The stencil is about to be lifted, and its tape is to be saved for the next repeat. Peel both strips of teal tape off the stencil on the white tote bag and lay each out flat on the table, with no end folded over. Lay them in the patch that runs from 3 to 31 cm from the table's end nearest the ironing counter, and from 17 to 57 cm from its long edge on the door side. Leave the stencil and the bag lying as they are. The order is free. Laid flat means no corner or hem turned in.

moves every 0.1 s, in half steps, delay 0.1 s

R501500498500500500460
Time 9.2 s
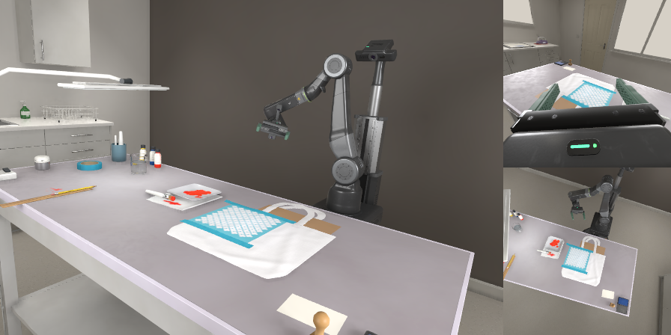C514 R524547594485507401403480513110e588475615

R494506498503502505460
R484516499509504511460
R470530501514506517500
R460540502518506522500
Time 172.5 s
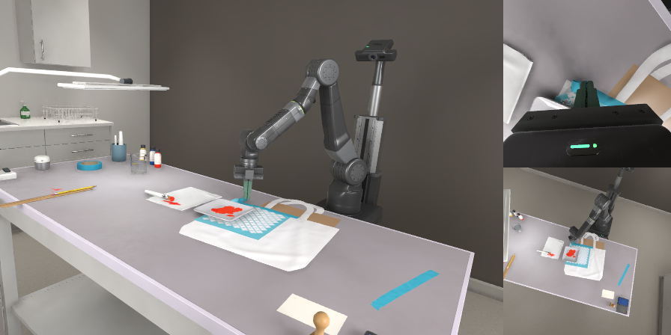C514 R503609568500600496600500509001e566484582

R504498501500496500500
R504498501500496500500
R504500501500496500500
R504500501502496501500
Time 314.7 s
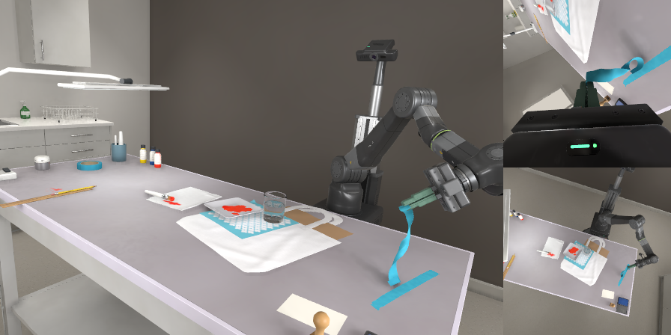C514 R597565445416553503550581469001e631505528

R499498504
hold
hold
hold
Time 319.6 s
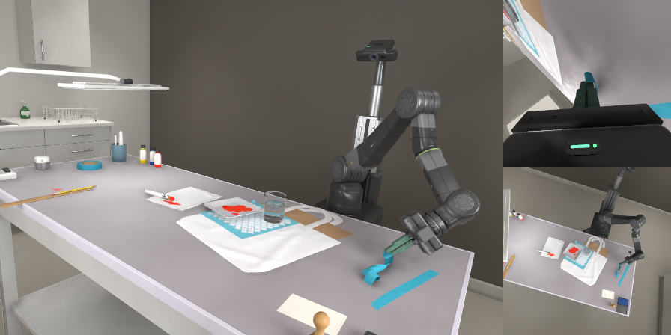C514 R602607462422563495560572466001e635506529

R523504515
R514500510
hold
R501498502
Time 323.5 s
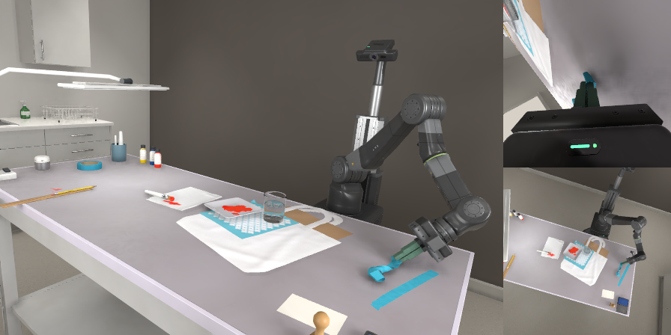C514 R607611462425566505565574485001e638511525

R498500501513498498500
hold
hold
hold
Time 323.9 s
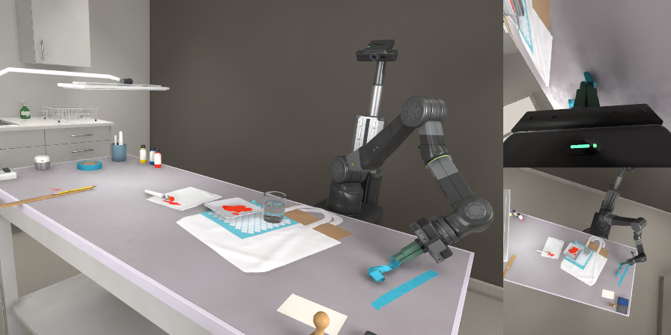C514 R607611462426567509566574492001e638512524

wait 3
R499500502
R499502502
R499502504
R499502504
hold
R499504504
R499506504
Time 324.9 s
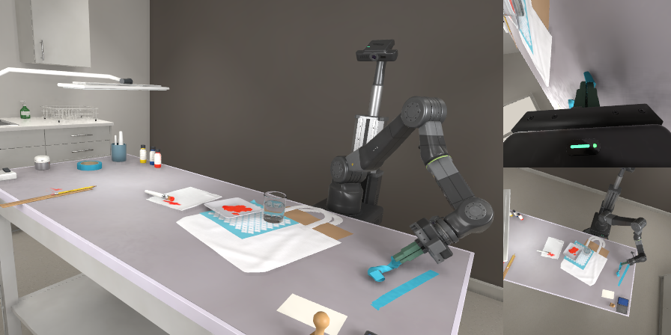C514 R607612461426567509566575492001e638512524

R499498502
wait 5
R499498504500500500512
hold
hold
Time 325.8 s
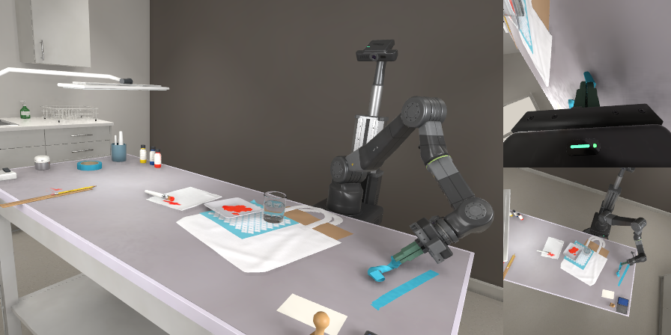C514 R607612461426567509566574492001e638512524

hold
hold
hold
R501506502
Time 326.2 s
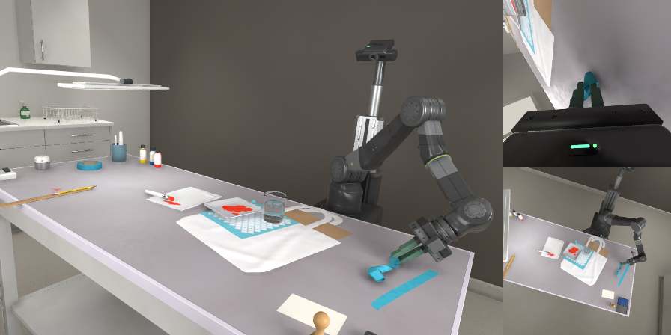C514 R606611462426566509566575492012e638512524

R501504502
R499502504
R497500503
R497498503
R497498503
hold
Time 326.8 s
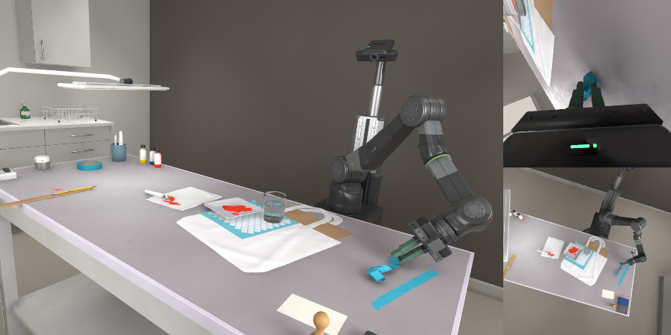C514 R606610462426567509566575492013e638511524

hold
hold
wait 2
R497498503
hold
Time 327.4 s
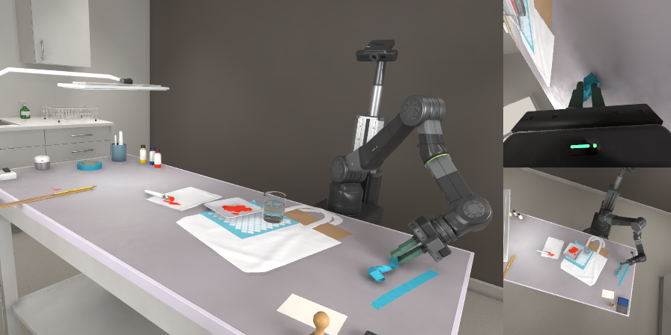C514 R606610462426567509566574492013e637511524

hold
R499500502
hold
hold
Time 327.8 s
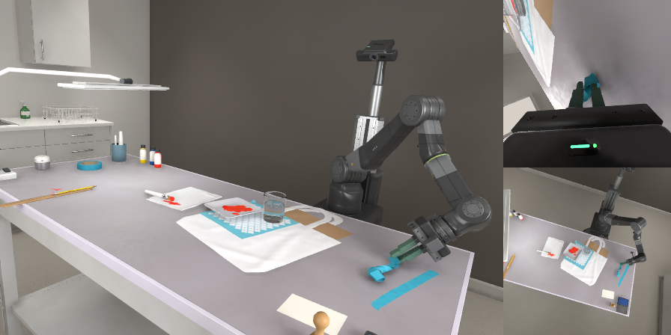C514 R606611462426567509566574492013e637511524

hold
R497498503500508500500
R493496504500516500500
R494496505500512500500
hold
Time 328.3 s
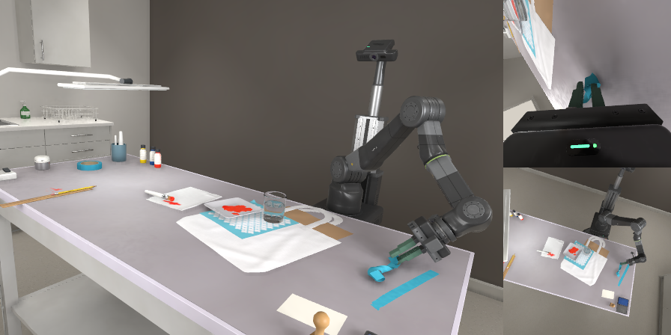C514 R605610462427567513566574488013e637512523

hold
R499498502
hold
hold
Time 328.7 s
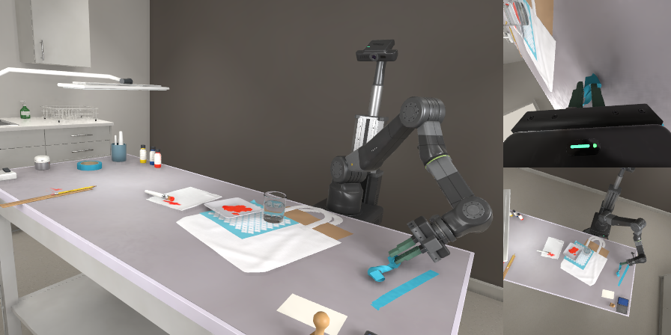C514 R605610462427567515566574487013e637512523

hold
R499498502
hold
R499500502
hold
R499502502
hold
R499502502
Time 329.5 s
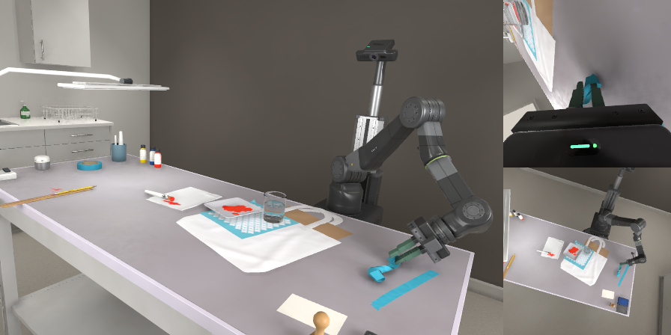C514 R605610462427567515565575487013e637513523

hold
R499498502
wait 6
R499498504
R502498507
R507498511
R509498513
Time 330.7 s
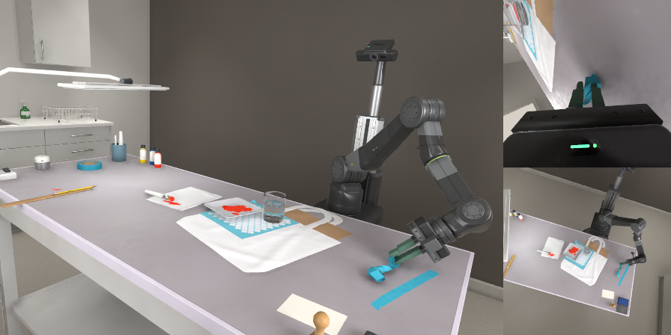C514 R605610463427567515566574487013e637512523

R508498515
R508498515
R510500516
R512500516
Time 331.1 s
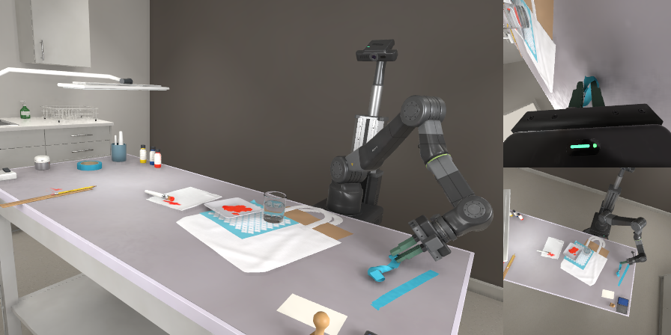C514 R607610465427567514565575487013e638511525

R510500514
R510500516
R509500513
R507498511
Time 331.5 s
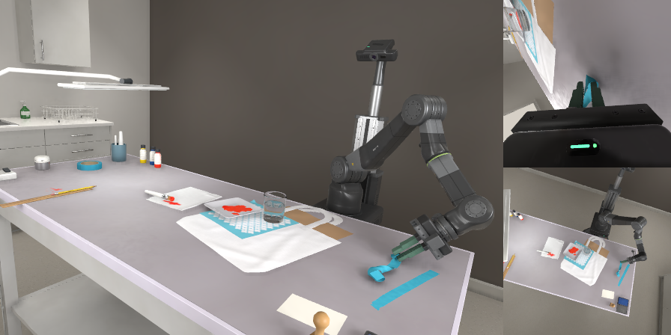C514 R609610467427566514565575487013e639510526

hold
hold
hold
hold
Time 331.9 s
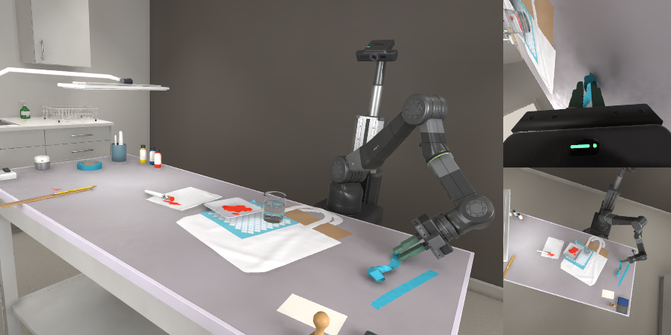C514 R610610468427567514565575487013e640510526

hold
hold
hold
R498500501
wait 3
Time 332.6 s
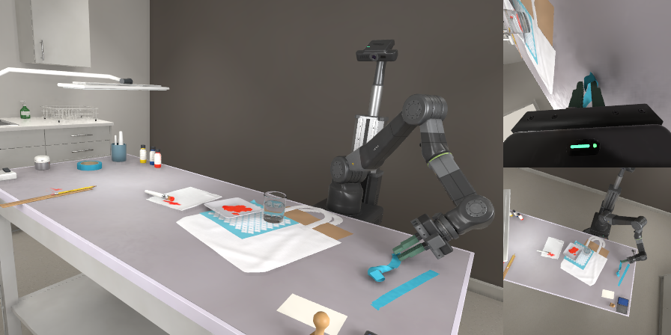C514 R610610468427567515566574487013e640510526

R498498501500500500493
R498498501500500500493
R499500502500500500493
hold
R499498502
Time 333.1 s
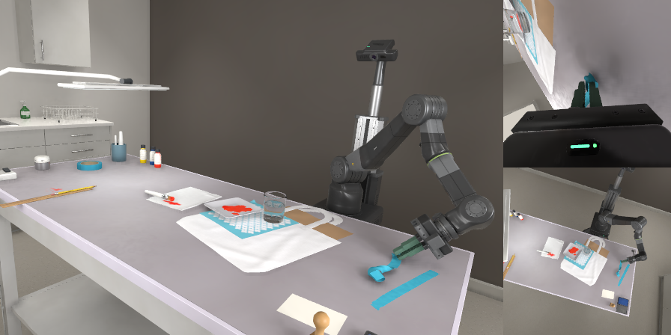C514 R610611467427567515566574487003e639510526

R499498502498500499495
hold
hold
hold
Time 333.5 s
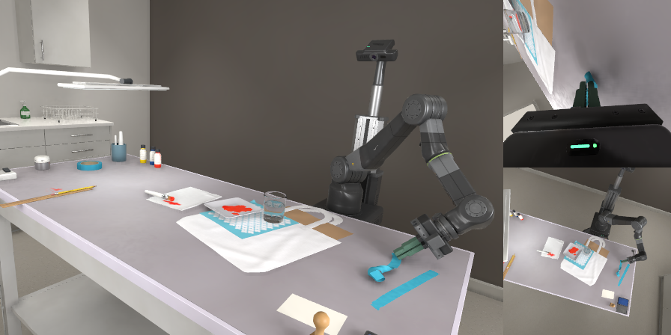C514 R610611467427567515566574487003e639510526

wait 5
R501498504
hold
hold
hold
